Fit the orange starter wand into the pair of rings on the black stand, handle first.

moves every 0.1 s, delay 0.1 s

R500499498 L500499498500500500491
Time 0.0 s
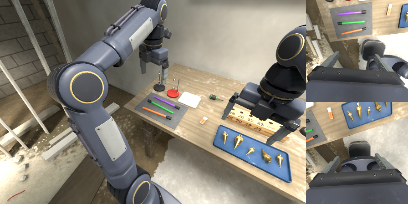C542 R571579305500600500570500428110e566536228 L504574367500600500570500428110e465539303

L501501499500501501500
L503504500500503502481
R500500499 L507511502500508504500
L510519504499512507485
L512524505499515509500
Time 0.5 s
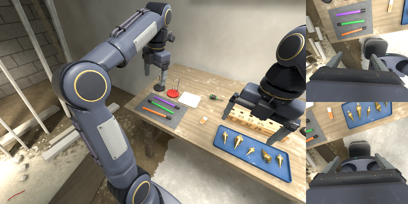C542 R571579305500600500570500428110e566536228 L506578369495600500563503423084e466539305

L512525505499516510491
L511525505499516509500
L511526505499517509490
L510526505499516509500
L509526505499516510491
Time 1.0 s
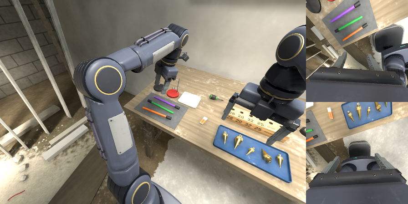C543 R571579305500600500570500428110e566536228 L512592372477597501535510407063e473540312

L508526504499516510500
L507526503499516509491
L506527504499516509500
L505527504499516509491
L505528503499516509500
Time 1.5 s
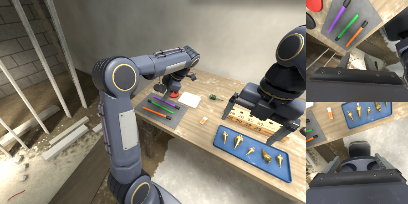C542 R571579305500600500570500428110e566536228 L516608375461591509503511401038e480542318

L504528502499516509500
L504528502499517509500
L503528503499516509500
L502528502499516509500
L501527502499515509500
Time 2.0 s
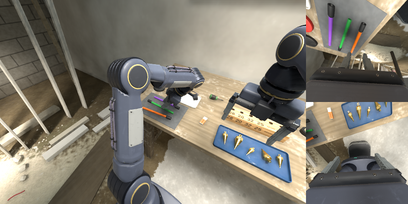C542 R571579305500600500570500428110e566536228 L518624377449584521470506405036e487545324

L500523501500513507500
L500518500500510506500
L500511499500507504500
L500506499
L499502499500501500500
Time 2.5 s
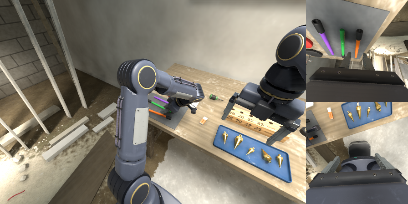C543 R571579305500600500570500428110e566536228 L518635378445578531452500412036e492548327

hold
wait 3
L500498499
hold
L500498498
hold
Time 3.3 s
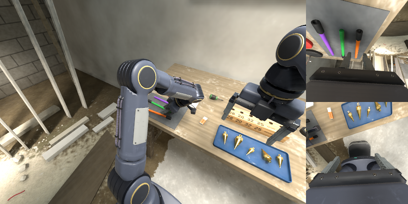C543 R571579305500600500570500428110e566536228 L518635378445578531452500413036e492548327

hold
L500500499
L500504499500500501500
L500510499
L500516498
L500519498
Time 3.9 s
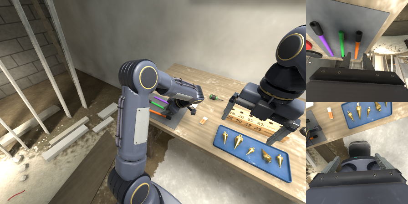C542 R571579305500600500570500428110e566536228 L518637378445577531451500413036e493548328

L500518499
L500516499
L500510498
L500505498
hold
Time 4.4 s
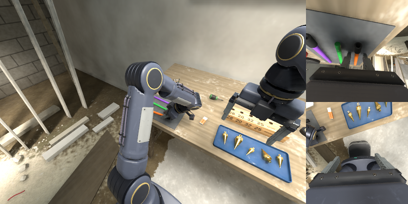C543 R571579305500600500570500428110e566536228 L518646378445577531452500413036e497551331

hold
hold
L500499499500500500464
hold
hold
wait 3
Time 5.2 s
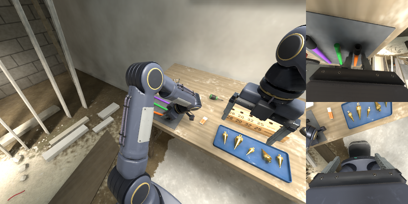C543 R571579305500600500570500428110e566536228 L518647378445577530451500413019e497552332

hold
hold
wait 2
L500492499
L500483500500499499500
L500470501502496495500
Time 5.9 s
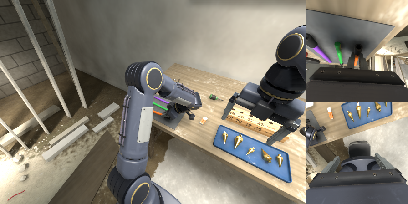C543 R571579305500600500570500428110e566536228 L518644378445578530452500412012e497551331

L501459502503493491500
L501454505504491487500
L501457508504490486500
L500460510504489486500
L500461512504489486500
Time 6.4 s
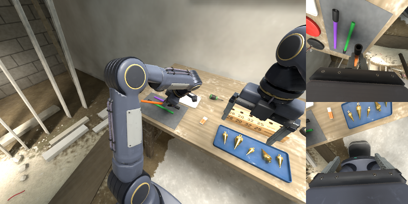C542 R571579305500600500570500428110e566536228 L519623381458586528467514407012e485544323

L501462515504489485500
L501463517504489485500
L500466518504489486500
L499469520505489486500
L500471522505490486500
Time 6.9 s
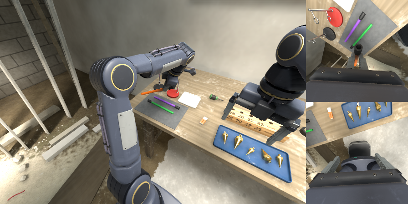C543 R571579305500600500570500428110e566536228 L519603390478594527494526404012e479542318

L500473523505490485500
L499474524505489485500
L499476525504489485500
L500478526504490485500
L499480527505489486500
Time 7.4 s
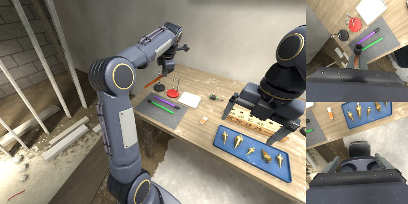C542 R571579305500600500570500428110e566536228 L519589405499595532522531408012e478543320

L498482528505489486500
L499483529505489485500
L499485529505489485500
L498487529504489485500
L498489529504490485500
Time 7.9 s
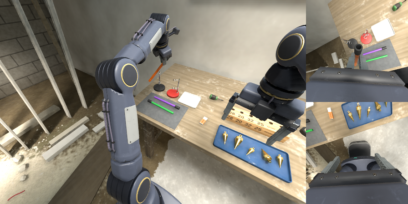C543 R571579305500600500570500428110e566536228 L519581421517590541549529418012e479546326

L498491529505489485500
L498493529505489485500
L498495528505489486500
L498497528505489486500
L498498527505489485500
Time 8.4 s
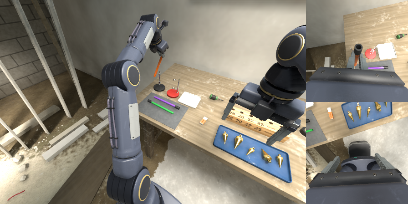C543 R571579305500600500570500428110e566536228 L518578438531579553571517432012e479552333

L498500526504490485500
L498501523504491487500
L498502518504492490500
L499502512503494492500
L499501507502496495500
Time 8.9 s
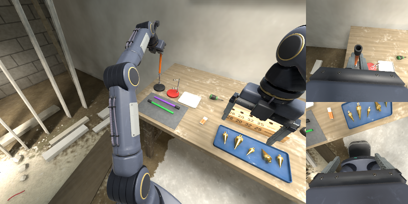C543 R571579305500600500570500428110e566536228 L517579451538567564584503446012e478556338

L500500503501498498500
hold
hold
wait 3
L500498497
hold
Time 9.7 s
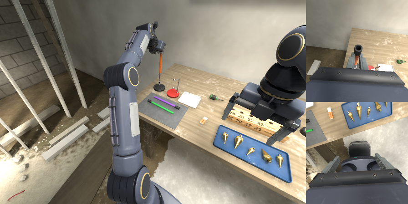C543 R571579305500600500570500428110e566536228 L517579452539565566586500449012e478556338

hold
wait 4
L499500498498500500500
L499501498497500501500
L499502498498500501500
L500503498
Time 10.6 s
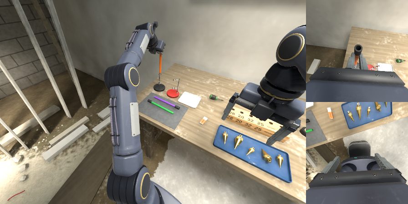C543 R571579305500600500570500428110e566536228 L516580452538567564586500449012e478557339

L500505498
L500507499
L500508499
L500511498
L500515498
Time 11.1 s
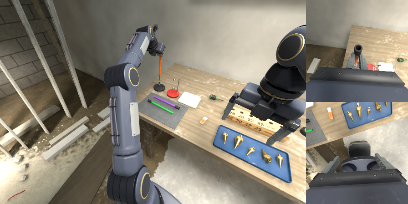C543 R571579305500600500570500428110e566536228 L516584452538567563586500449012e478557339

L500519498
L499521499
L500521498
L500520498
L500518498
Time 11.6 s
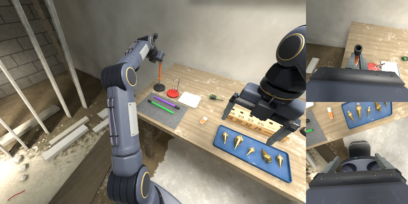C543 R571579305500600500570500428110e566536228 L516595452538567563586500449012e476556338

L500519498e495504503
L500518499e495504503
L499516499
L500513498
L500510498
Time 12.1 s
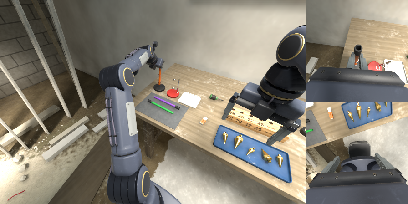C543 R571579305500600500570500428110e566536228 L516605452538567563586500449012e474558339

L500507498
L500504499
L500502499
hold
hold
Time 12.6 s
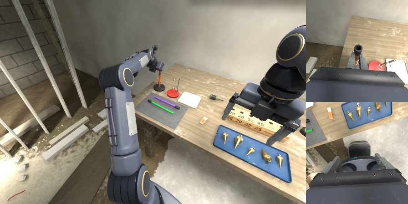C543 R571579305500600500570500428110e566536228 L516609452538567564586500449012e473558340

L500500499500500500533
hold
hold
hold
L500498498
hold
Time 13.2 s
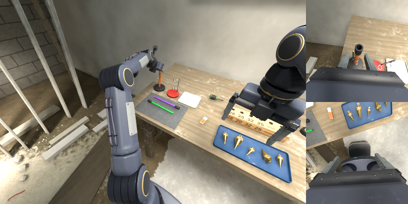C543 R571579305500600500570500428110e566536228 L516610452538567563586500449045e473558340

L499496496
L496494492
L492487485
L486479476
L482474469
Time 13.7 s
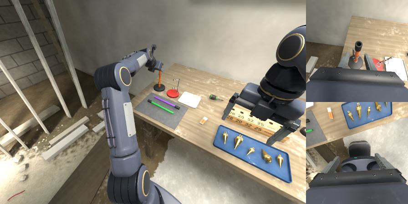C543 R571579305500600500570500428110e566536228 L514606447538567564586500449045e472555336

L481473467
L483475470
L486479474
L490485481
L494492489
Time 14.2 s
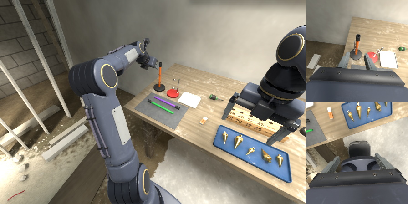C543 R571579305500600500570500428110e566536228 L505594432538567564586500449045e466545320

L497496495
hold
hold
hold
hold
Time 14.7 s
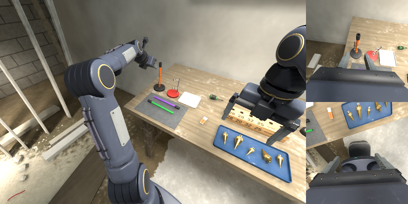C543 R571579305500600500570500428110e566536228 L503592431538567564586500449045e465544317

hold
hold
hold
hold
hold
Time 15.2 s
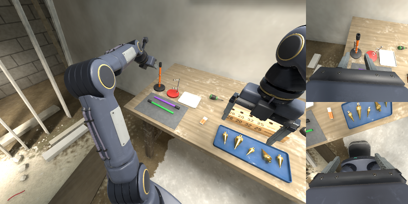C543 R571579305500600500570500428110e566536228 L503592431538567564586500449045e465544317

done
